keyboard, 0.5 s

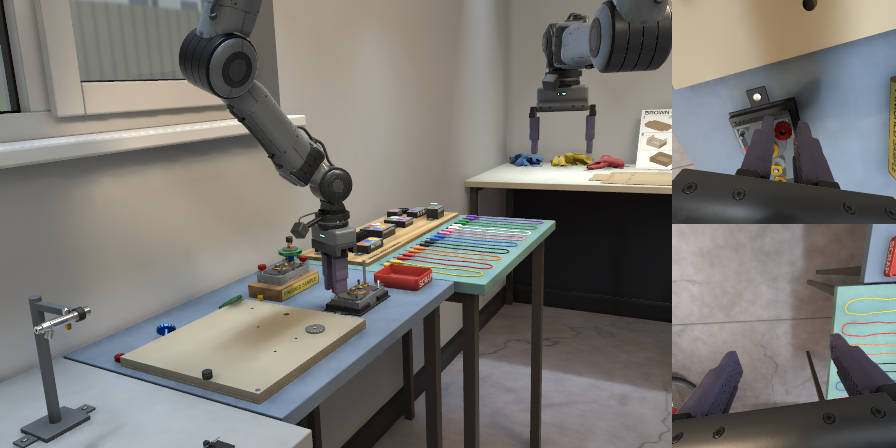R 453 140 1260, 0 100 0, -92 0 40, 94. L -22 388 1198, -1 100 0, -55 0 84, 24. Base. Camera 1239, -1 21 98, 100 6 0

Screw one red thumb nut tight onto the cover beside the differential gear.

L> a1 f1 q59
